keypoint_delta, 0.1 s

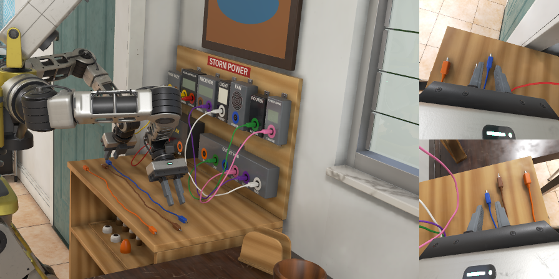R -52 615 1525, 35 77 -54, -84 -1 -54, 27. L -307 626 1936, -35 76 54, 85 0 53, 25. Base. Camera 665, 2 27 96, 100 -7 0

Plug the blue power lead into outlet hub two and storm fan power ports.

R508507494498500500498501501 L500500499500499501500499501 B500500500
